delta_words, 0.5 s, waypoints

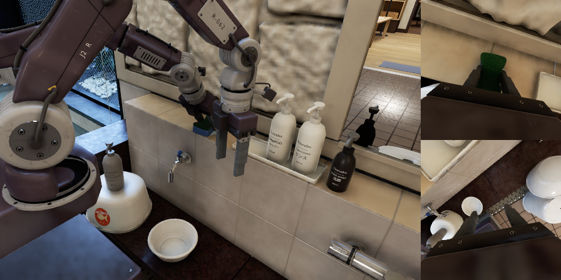R 64 389 573, 0 100 -1, 49 0 -87, 70. L 12 439 875, 30 85 43, 82 0 -57, 47. Camera 851, 2 50 87, 100 -4 0

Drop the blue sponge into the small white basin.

R right 0 L right 20 down 1 near 16 tipaway 0 close 2
